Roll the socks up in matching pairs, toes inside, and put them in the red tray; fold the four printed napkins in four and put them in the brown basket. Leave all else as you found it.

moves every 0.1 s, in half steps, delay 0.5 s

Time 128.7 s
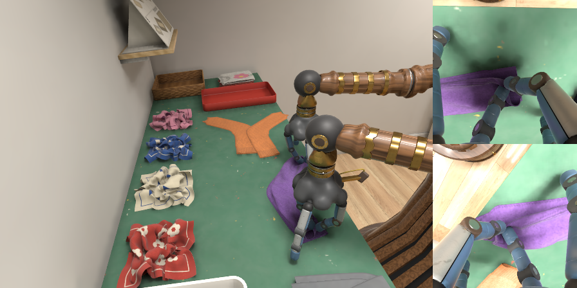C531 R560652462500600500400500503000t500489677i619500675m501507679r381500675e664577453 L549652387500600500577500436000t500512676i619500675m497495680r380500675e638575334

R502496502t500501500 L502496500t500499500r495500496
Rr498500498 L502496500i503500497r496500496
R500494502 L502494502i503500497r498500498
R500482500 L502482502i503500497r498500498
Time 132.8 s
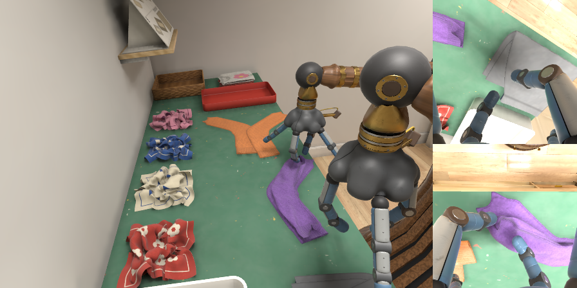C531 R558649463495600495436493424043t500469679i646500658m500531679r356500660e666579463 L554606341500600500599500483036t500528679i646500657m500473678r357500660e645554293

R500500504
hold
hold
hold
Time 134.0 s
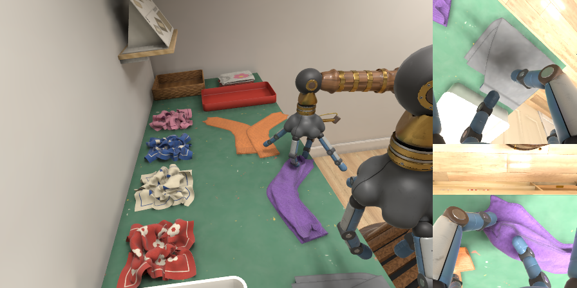C531 R558653463495600495436493424043t500469679i646500658m500531679r356500660e666580463 L555602328500600500600500497036t500528679i646500657m500473678r357500660e648544282

hold
hold
Rt500499501
Rt500504500m500496500r498500498
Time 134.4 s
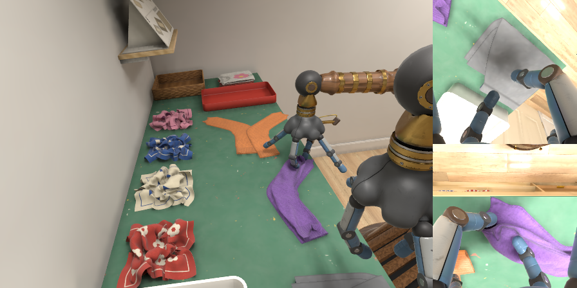C531 R559654463495600495436493424043t500469678i646500658m500532679r356500660e666580463 L555602328500600500600500497036t500528679i646500657m500473678r357500660e648544282

hold
Rt500505500m500495500
Rt500505500m500495500
Rt500499500m500495500
Rt500499500m500495500
Rm500494500
Rm500494500
Rm500494500
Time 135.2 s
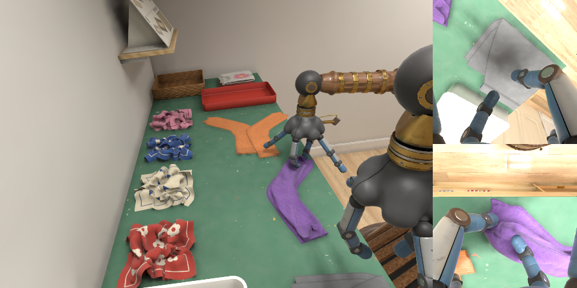C531 R559654463495600495436493424036t500472679i646500658m500528679r357500660e666580463 L555602328500600500600500497036t500528679i646500657m500473678r357500660e648544282

Rm500494499
Rm500493499
Rm500493499
Rm500494500
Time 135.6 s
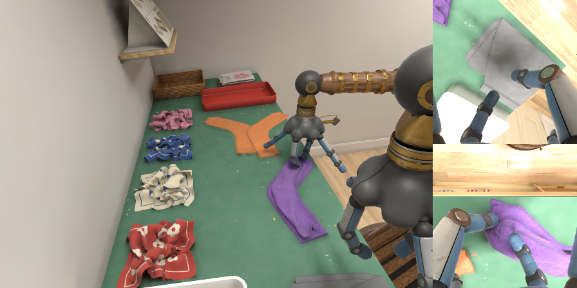C531 R558654463495600495436493424030t500472679i646500658m500521680r357500660e666580463 L555602328500600500600500497036t500528679i646500657m500473678r357500660e648544282

Rm500494500
Rm500493499
Rm500492499
R502504502t500507497i499500500m500488493
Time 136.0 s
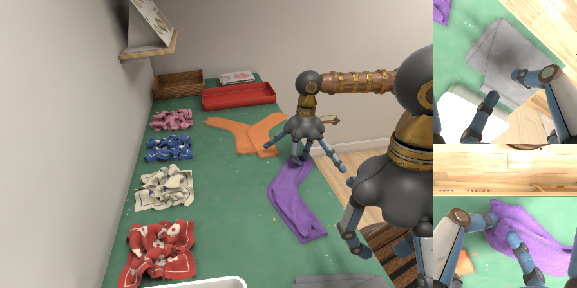C531 R558654463495600495436493424024t500472679i646500658m500515679r357500660e666580463 L555602328500600500600500497036t500528679i646500657m500473678r357500660e648544282

Rt500519491i496500503m500473481r501500500
Rt500528484i493500506m500462468r504500504
Rt500524485i492500506m500469472r507500506
Ri492500506m500470473r507500505
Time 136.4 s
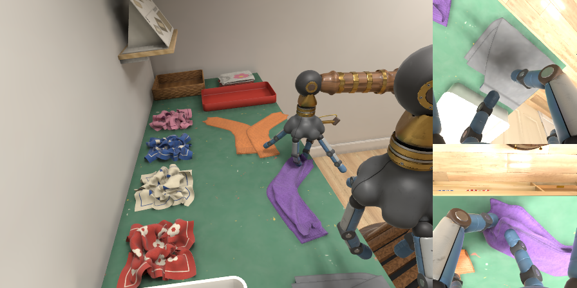C531 R558654463495600495436493423020t500472679i646500658m500512681r357500660e666580463 L555602328500600500600500497036t500528679i646500657m500473678r357500660e648544282

Ri492500506r507500505
Ri492500505r507500505
Ri492500505r507500504
Ri492500505
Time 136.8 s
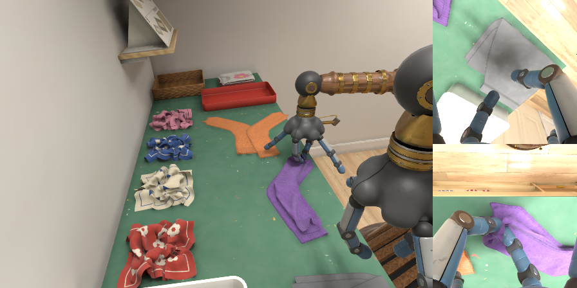C531 R558655463495600495436493424000t500481676i640500663m500499673r362500665e666580463 L555602328500600500600500497036t500528679i646500657m500473678r357500660e648544282

Ri492500505r503500502
Ri491500505r505500503
Ri493500504
Ri495500502r502500501
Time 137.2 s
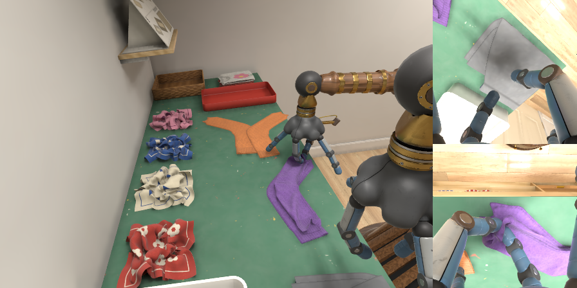C531 R558655463495600495436493424000t500481676i629500670m500499673r371500671e666580463 L555602328500600500600500497036t500528679i646500657m500473678r357500660e648544282

Ri496500501r501500500
Ri497500501r501500500
Rr502500501
Rr504500502
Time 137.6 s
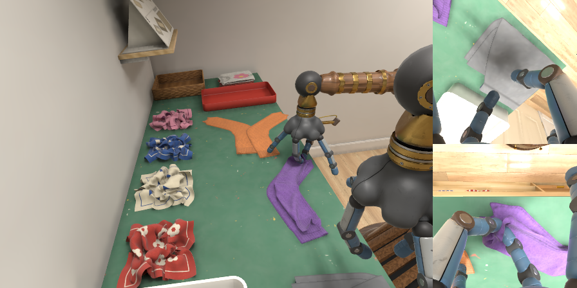C531 R558655463495600495436493424000t500481676i620500675m500499673r377500674e666580463 L555602328500600500600500497036t500528679i646500657m500473678r357500660e648544282

hold
hold
hold
Rr502500500
hold
Rr502500500
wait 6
R500494502502500498500
R500486500506500494500
R500482500508500494500e481502509
R498482500508500494500
R496484496510500491500
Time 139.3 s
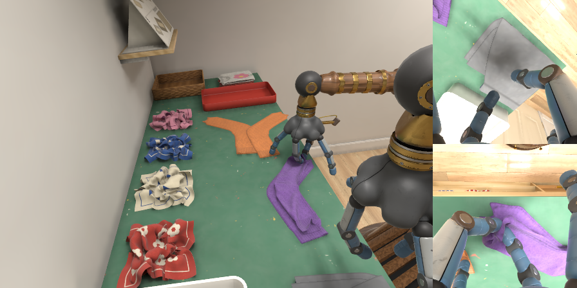C531 R558655463495600495436493424000t500481676i616500677m500499673r385500677e666580463 L555602328500600500600500497036t500528679i646500657m500473678r357500660e648544282

R496484492513500487500
R494484492515500487500
R494486492515500487500
R494486492515500485500
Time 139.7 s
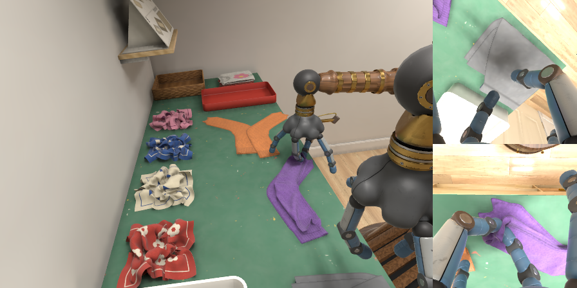C531 R558652463499600499436499423000t500481676i616500677m500499673r385500677e663580465 L555602328500600500600500497036t500528679i646500657m500473678r357500660e648544282

R496486494515500485500
R498490498
hold
hold
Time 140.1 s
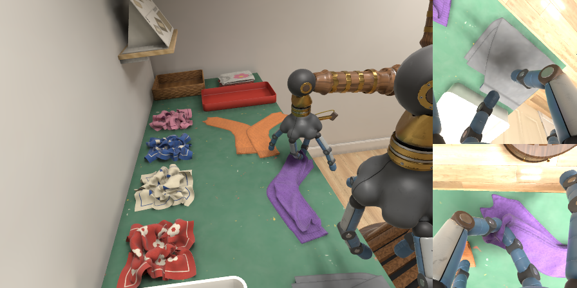C531 R557648461508599510436513424000t500481676i616500677m500499673r385500677e653582474 L555602328500600500600500497036t500528679i646500657m500473678r357500660e648544282

hold
R496500494508500492500
R487498485517500485500
R479494481513498489500e384476573
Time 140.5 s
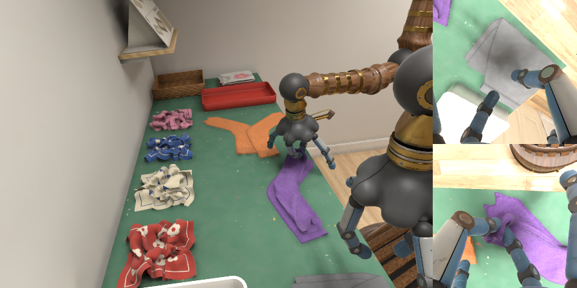C531 R556646460515597519437524426000t500481676i616500677m500499673r385500677e644582482 L555602328500600500600500497036t500528679i646500657m500473678r357500660e648544282

R489496489510500491500m500470474e392468578 L500498502
R502502504509502489500e404462574
R502502504507502490500e413460553
R498498498509500489500e408456531
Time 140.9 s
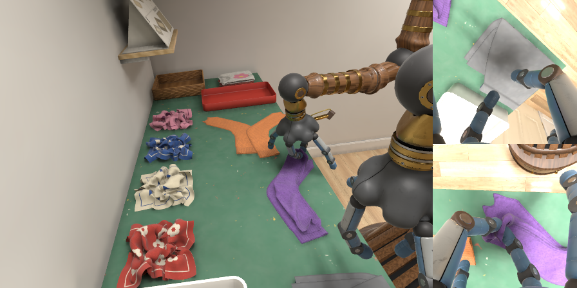C531 R556646459519595523439530427000t500481676i616500677m500499673r385500677e633580489 L556602328500600500600500497036t500528679i646500657m500473678r357500660e648544282

R491498490513500485500e392448506
R487500487515502483500e395448484
R487504487513502485500e420458469
R489506489509500489500e446470461
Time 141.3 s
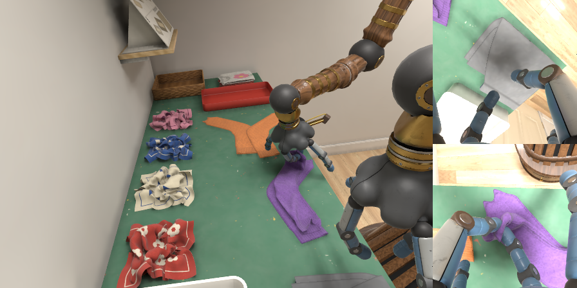C531 R554646458526591532441541430000t500480676i616500677m500499673r385500677e613573503 L555602328500600500600500497036t500528679i646500657m500473678r357500660e649544282

R491506488510500491500
R493508490510500491500
R491510490510500491500
R489510489510500491500
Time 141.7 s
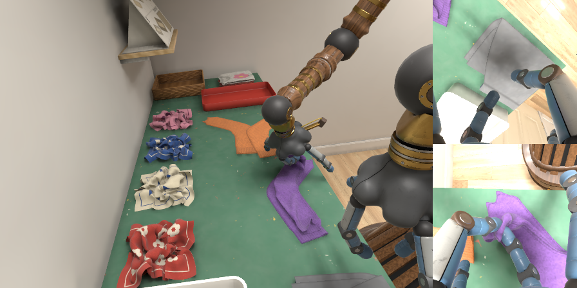C531 R552646456535584543446555436000t500480676i616500677m500498673r385500677e593563502 L555602328500600500600500497036t500528679i646500657m500473678r357500660e649544282

R491508488510500491500
R493506490508500494500
hold
hold
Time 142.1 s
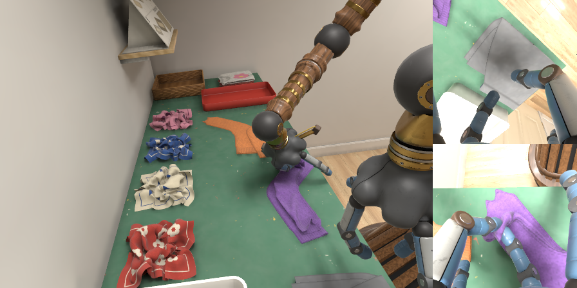C531 R550648453541577549451564441000t500480676i616500677m500498673r385500677e585559491 L555602328500600500600500497036t500528679i646500657m500473678r357500660e649544282

hold
hold
hold
hold
